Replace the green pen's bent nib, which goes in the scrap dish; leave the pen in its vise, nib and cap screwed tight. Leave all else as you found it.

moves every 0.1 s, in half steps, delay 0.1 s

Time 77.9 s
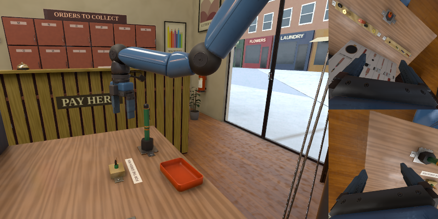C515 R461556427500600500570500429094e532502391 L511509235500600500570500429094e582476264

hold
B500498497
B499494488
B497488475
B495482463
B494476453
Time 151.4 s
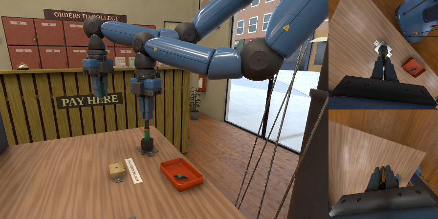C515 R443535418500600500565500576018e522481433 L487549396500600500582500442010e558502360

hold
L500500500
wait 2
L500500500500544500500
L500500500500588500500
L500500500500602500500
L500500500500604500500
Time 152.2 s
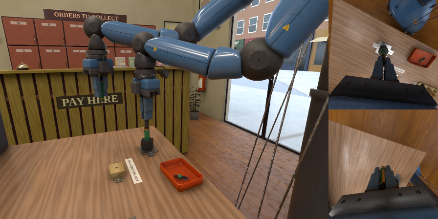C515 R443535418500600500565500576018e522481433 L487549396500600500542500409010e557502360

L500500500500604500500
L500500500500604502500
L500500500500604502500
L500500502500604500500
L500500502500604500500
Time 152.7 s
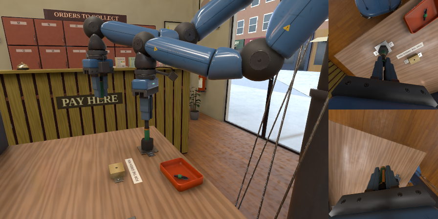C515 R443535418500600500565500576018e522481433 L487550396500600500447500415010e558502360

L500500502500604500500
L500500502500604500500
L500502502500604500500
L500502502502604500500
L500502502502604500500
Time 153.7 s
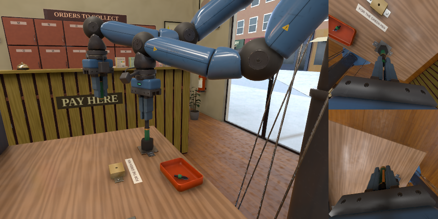C515 R443535418500600500565500576018e522481433 L487550396500600499443500582010e557502360

L502502502502604500500
L504502502500604500500
L502502500500596500518
L502502500500560500500
hold
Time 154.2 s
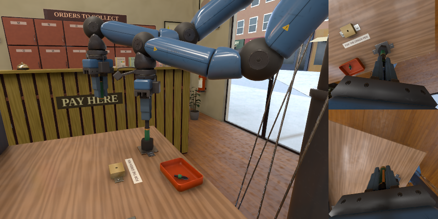C515 R443535418500600500565500576018e522481433 L487550396499600500524500597010e558502360

hold
hold
L500500500502500500500
hold
L502498500500500500500
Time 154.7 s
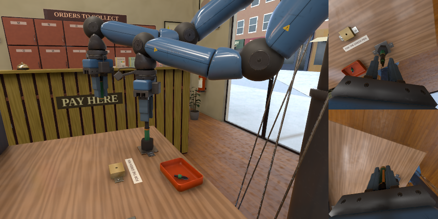C515 R443535418500600500565500576018e522481433 L487550396499600500525500597028e558502360

hold
hold
hold
L500500500
hold
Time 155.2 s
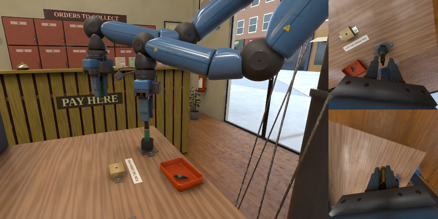C515 R443535418500600500565500576018e522481433 L487550396500600500525500597028e558502360

hold
hold
hold
L500498500500456500500
L500498500500414500500
L500500500500400500500
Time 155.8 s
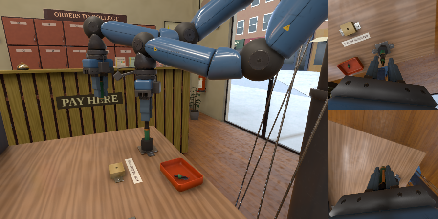C515 R443535418500600500565500576018e522481433 L487550396499600500493500600028e558502360

L500500500500398500500
L500498500500396500500
L502498500500398500500
L502500500500398500500
L500500500502396500500
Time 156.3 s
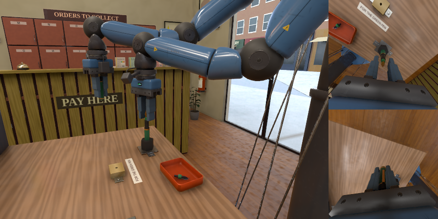C515 R443535418500600500565500576018e522481433 L487550396500600500414500551028e558502360

L500498500502396500500
L502498500500398500500
L502500500500398500500
L500500500500398500500
L500500500500398500500
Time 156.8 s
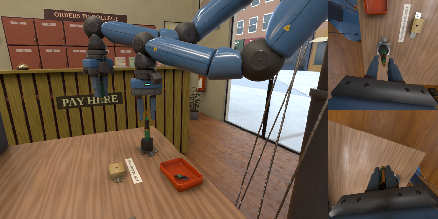C515 R443535418500600500565500576018e522481433 L487550396499600500410499457028e558502360

L500498500500398500500
L500498500500398500500
L500500500502398500500
L502500500502396500500
L502498500500396500500
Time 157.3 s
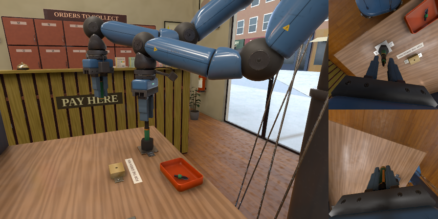C515 R443535418500600500565500576018e522481433 L487550396500600500485500401028e558502360

L500498500500398500500
L500500500500398500500
L500500500500400500500
L500498500500408500472
L500498500502440500500
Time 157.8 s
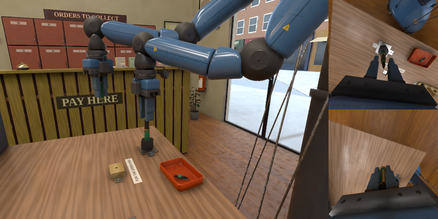C515 R443535418500600500565500576018e522481433 L487550396500600500571500430028e557502360

L500500500502476500500
hold
hold
hold
hold
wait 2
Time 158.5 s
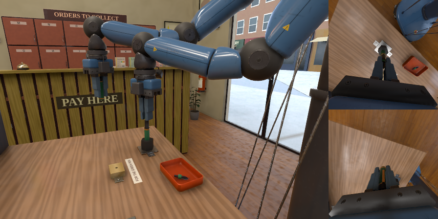C515 R443535418500600500565500576018e522481433 L487550396500600500578500438011e557502360

L500498502500544502500
L500498502500586502500
L500498500500600500500
L500498500500602500500
L500500502502604500500
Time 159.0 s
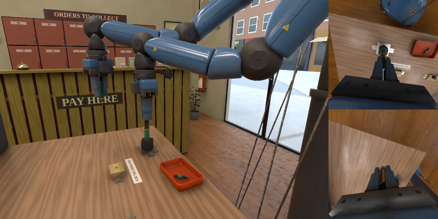C515 R443535418500600500565500576018e522481433 L487550396500600499519499402010e557502360

L500500502502602500500
L500498502502602502500
L500498502502604502500
L500498502502604500500
L500500502502602500500
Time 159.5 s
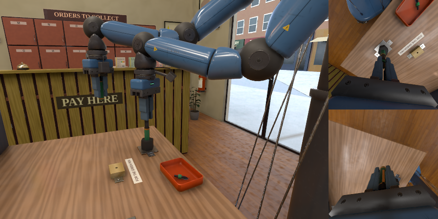C515 R443535418500600500565500576018e522481433 L487550396500600499429499430011e557502360

L500500502502602500500
L502500502500602500500
L502500502500602500500
L502500502500602500500
L502500502502604498500
